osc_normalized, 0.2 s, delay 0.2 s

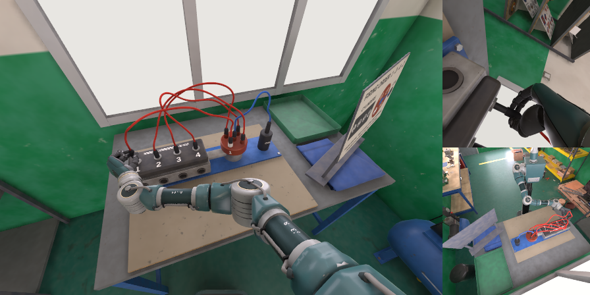R 554 335 181, 98 -6 -18, 6 100 5, 13, tips 14 32 124, 24 60 125, 7 61 126, -10 43 56, -22 42 51. Base. Camera 133 0 681, 67 0 -74, -1 -100 0

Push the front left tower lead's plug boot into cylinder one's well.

[0.000, 0.000, -0.048, 0.000, 0.000, 0.000, 1.00, -0.006, -0.038, 0.013, 0.005, 0.014, 0.007, 0.000, 0.013, 0.000, 0.000, 0.000, 0.000, 0.000, 0.000, 0.000, 0.000, 0.000, 0.000]
